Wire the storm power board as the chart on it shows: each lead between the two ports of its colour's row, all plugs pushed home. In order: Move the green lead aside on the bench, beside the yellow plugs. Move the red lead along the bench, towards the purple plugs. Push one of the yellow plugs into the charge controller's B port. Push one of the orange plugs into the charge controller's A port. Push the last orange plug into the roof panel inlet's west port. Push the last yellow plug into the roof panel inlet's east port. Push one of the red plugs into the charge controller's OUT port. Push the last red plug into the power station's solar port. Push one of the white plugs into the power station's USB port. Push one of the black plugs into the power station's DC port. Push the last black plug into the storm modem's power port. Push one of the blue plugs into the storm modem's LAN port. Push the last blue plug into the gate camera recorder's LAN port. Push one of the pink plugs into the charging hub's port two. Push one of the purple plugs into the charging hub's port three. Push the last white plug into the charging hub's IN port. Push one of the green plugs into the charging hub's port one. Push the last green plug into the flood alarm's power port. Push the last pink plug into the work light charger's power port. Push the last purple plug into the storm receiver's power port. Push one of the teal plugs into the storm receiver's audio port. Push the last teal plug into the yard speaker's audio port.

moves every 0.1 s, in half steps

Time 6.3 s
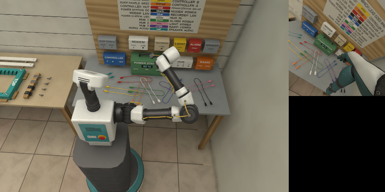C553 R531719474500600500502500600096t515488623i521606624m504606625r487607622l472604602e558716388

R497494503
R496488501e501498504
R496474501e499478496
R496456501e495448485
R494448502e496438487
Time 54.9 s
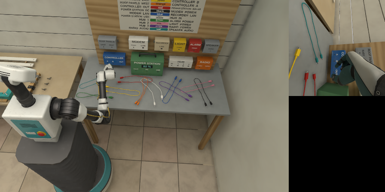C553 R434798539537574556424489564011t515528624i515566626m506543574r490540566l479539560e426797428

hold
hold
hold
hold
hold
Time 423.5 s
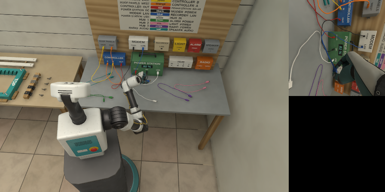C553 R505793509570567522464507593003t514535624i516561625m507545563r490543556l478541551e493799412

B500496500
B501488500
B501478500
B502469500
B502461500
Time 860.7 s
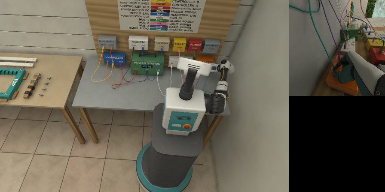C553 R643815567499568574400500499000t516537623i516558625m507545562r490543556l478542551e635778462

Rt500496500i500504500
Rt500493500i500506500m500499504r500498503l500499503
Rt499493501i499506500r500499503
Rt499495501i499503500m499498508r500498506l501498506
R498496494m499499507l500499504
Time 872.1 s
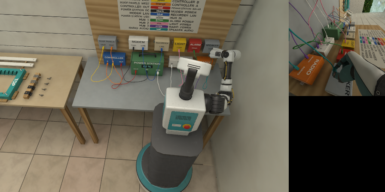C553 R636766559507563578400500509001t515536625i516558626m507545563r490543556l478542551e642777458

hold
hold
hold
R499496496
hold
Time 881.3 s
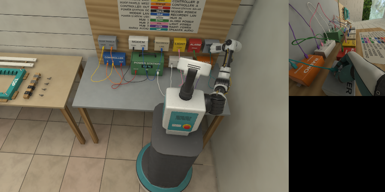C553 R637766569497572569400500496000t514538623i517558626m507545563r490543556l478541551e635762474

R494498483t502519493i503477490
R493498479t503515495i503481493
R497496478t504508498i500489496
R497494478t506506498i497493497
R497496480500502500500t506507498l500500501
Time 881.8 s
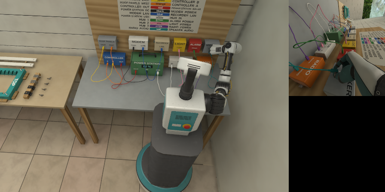C553 R637766565499572569400500498000t512536624i518557626m507545563r490543556l478541551e637766470

R495498480501504502500i499493498m500500501r499500501
R495498485501504502500
R495496487l501500501
Rt502507498m500500501
hold
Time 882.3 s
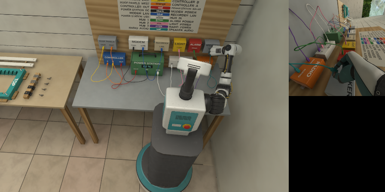C553 R636766562500572569400499500001t515536624i516558626m507545564r489543557l478541552e639769467

hold
R497496497
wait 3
Rt501507498m500500501r500499501
R498498494t501508498
R500500475499502498500i501491497
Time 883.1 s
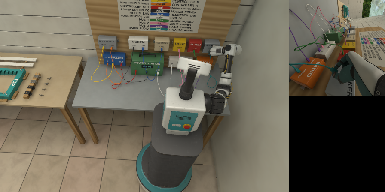C553 R636766561500572569400499500001t515536624i516558626m507545565r490542558l478541552e639770467

R502504451497506499500m500500499r500500499
R498514429492512501500r500501499
R494526415486518503500t501510497i502491497
R489542413478528503500t501512496i502489496r500501499l500500499
R487552414472536505500t501514496i502488496m500500499
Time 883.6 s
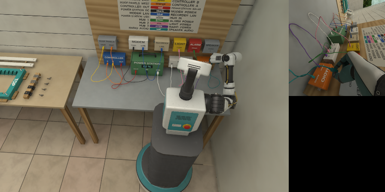C553 R636772544508578562401499513001t515536624i516558626m507545564r490543557l478541552e647779451

R486562418471542508500t502515495i502486495
R489568419472544510500t502516494i502484494r500500499
R495574425472546512500t502517494i503482493
R501578430472546512500
R506584439475548513500
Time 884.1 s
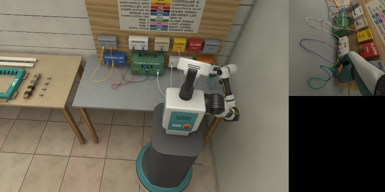C553 R635793523520592533415499553000t515537624i517558626m507545563r490543556l478541551e650787431

R511588447477550514500
R521590457480550515500t502514495i502484494
R526590465483550517500t502509497i501490496
R534584476487546517500t502508498i501491497
R536574483491542516500
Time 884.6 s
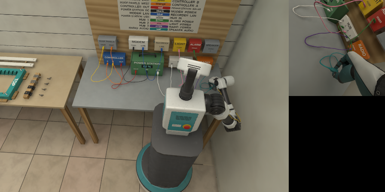C553 R642816513514598511445499583001t515536624i516558626m507545563r490543556l478541551e649792414

R535558490493534511500
R528544495496528508500t501509497i501492497
R516524499499516504500
R506508498
hold
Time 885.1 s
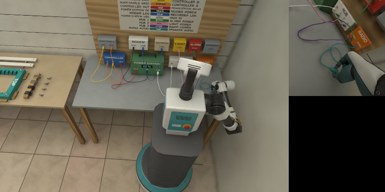C553 R647824511510599506459498591001t515536624i516558626m507545563r490543556l478541551e649791409

hold
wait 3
R497498503
hold
hold
hold
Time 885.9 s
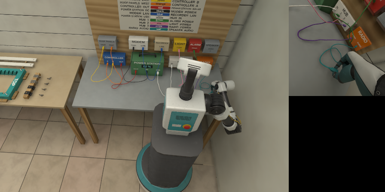C553 R647824512511599506459498591001t515536624i516558626m507545563r490543556l478541551e649792410

R510504505500502500500
R522514509500506500500
R532520512
R532520512500506500500
R531518510500506500500
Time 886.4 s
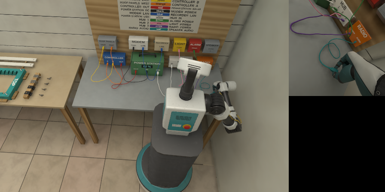C553 R653828514510599506463499593001t515536624i516558626m507545563r490543556l478541551e649791411

R527518510
R518514509499502498500
R511510507
R505508502
R503506503
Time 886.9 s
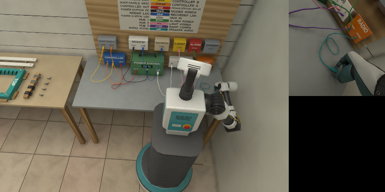C553 R658832516511599505464499593001t515536624i516558626m507545563r490543556l478541551e649792413

hold
hold
hold
hold
R499498498t500504499i500496499
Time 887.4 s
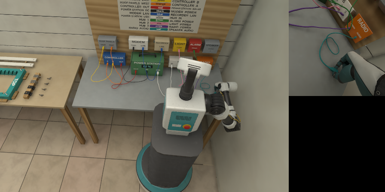C553 R658832516511599505464499593001t515536624i516558626m507545563r490543556l478541551e648792414

R499498498501500502500t499500500i500499500
Rt500498500i500502500
R497496499t500496500i500504500
R497486499t501493500i500508500m500500502r500499502l500499501
R497474499t501493500i499507500m500499505r500500504l501497503
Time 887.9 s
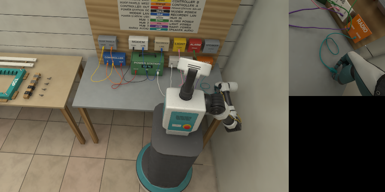C553 R658832516510599506464498593007t515531624i516563626m507545563r490543556l478541551e649791413

R498466501t500496500i499504500m500499504r500499503l501498505
R497466499501500497500t500499500m499499507r500498506l501499503
R495470498508496487500r500498505l500500502
R492476494512490475500m500500505r500499505l500501503
R487478494516488467500m500500502r500500502l500500504
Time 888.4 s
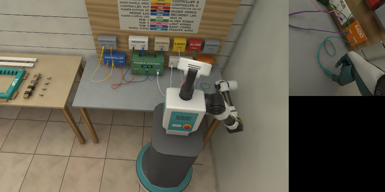C553 R658825516518598510461497592012t515527624i515567626m506543572r490540564l478539556e651790411

R487480494517488464500m500500502r500500502
R489482493517488464500
R491482493516488467500
R492486496511492477500
hold
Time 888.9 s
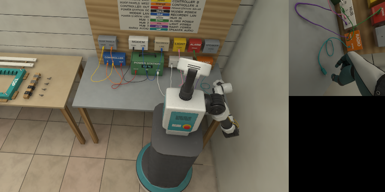C553 R657820515542587526452497588012t515527624i515567626m506543574r490540566l478539559e644795405

R498498501
hold
hold
hold
R495506498504514492500i500499500
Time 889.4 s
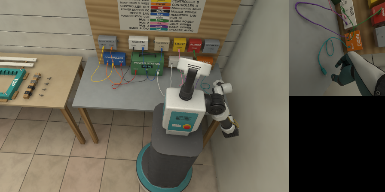C553 R657821515543586526452497588012t515527624i515567626m506543574r490540566l478539559e644795405

R494514494507526483500
R490520491509532478500
R493520492509532476500
R494522494509522476500
R495524498508510474500
